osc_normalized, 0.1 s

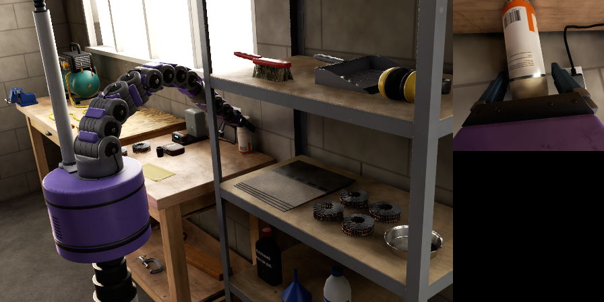R 829 223 123, 75 21 -62, -26 96 0, 90. Base. Camera -505 -1615 836, 52 78 -34, 81 -58 -8

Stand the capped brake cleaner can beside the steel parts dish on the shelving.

[0.002, 0.005, -0.064, 0.021, -0.098, 0.001, -0.92, 0.001, 0.000, -0.004]
